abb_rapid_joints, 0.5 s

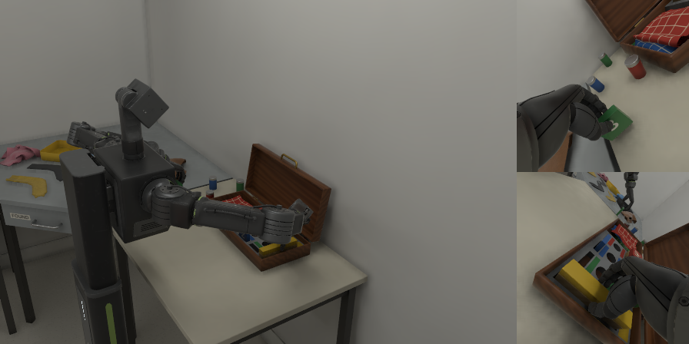R joints 86 49 -108 92 123 -48 -67, 494 -161 66, 0 -1 -100, -2 100 -1, 36, tips 12 15 104, 17 63 105, 3 64 105, -11 64 102, -24 66 92. L joints 91 105 -116 116 63 -30 22, 393 463 74, 5 0 -100, -100 3 -5, 9, tips 13 -30 103, 18 -52 105, 4 -52 105, -11 -51 102, -23 -49 92. Torso joints 713. Base. Camera -394 -1358 1048, 50 75 -42, 84 -55 2
T_ROB_R: MoveAbsJ [86.0,49.2,-107.9,91.8,122.6,-48.5,-66.8], vmax, fine, tool0;
T_ROB_R: g_MoveTo 35.8;
T_ROB_R: Set_thumb [12.4,15.0,104.3];
T_ROB_R: Set_index [17.4,63.2,105.3];
T_ROB_R: Set_middle [3.2,63.8,104.9];
T_ROB_R: Set_ring [-10.7,63.9,102.3];
T_ROB_R: Set_little [-23.6,66.2,92.2];
T_ROB_L: MoveAbsJ [91.3,104.7,-115.7,116.0,63.1,-29.6,22.3], vmax, fine, tool0;
T_ROB_L: g_MoveTo 9.2;
T_ROB_L: Set_thumb [13.4,-30.1,103.2];
T_ROB_L: Set_index [17.8,-52.2,105.0];
T_ROB_L: Set_middle [3.8,-51.7,105.0];
T_ROB_L: Set_ring [-10.6,-50.8,102.5];
T_ROB_L: Set_little [-23.4,-49.4,91.9];
Set_torso [713.2];
Set_base [0.0,0.0,0.0];

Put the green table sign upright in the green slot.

T_ROB_R: MoveAbsJ [91.6,53.1,-109.5,97.1,122.8,-48.6,-61.7], vmax, fine, tool0;
T_ROB_R: g_MoveTo 38.4;
T_ROB_R: Set_thumb [12.4,13.7,104.3];
T_ROB_R: Set_index [17.4,64.1,105.3];
T_ROB_R: Set_middle [3.2,64.8,104.9];
T_ROB_R: Set_ring [-10.7,64.9,102.3];
T_ROB_R: Set_little [-23.6,66.6,92.2];
T_ROB_L: MoveAbsJ [92.6,106.2,-110.3,122.2,63.3,-37.4,25.0], vmax, fine, tool0;
T_ROB_L: g_MoveTo 0.0;
T_ROB_L: Set_thumb [13.4,-44.2,98.1];
T_ROB_L: Set_index [17.1,-44.1,102.6];
T_ROB_L: Set_middle [4.0,-47.8,103.6];
T_ROB_L: Set_ring [-10.4,-49.0,101.7];
T_ROB_L: Set_little [-23.3,-49.4,91.9];
Set_base [0.0,-0.1,0.0];
